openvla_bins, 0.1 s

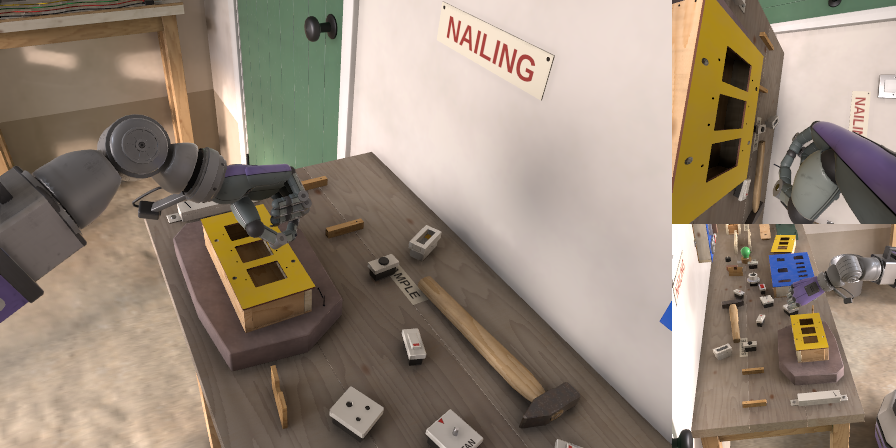R -48 22 702, 62 77 11, 51 -51 69, 0, tips 18 42 103, 21 52 102, 7 33 76, -8 30 68, -17 31 61. Base. Camera 601, 3 -79 -62

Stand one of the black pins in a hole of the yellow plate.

127 126 130 122 136 118 0 128 128 128 128 128 128 128 128 128 128 128 128 128 128 128 128 128 128
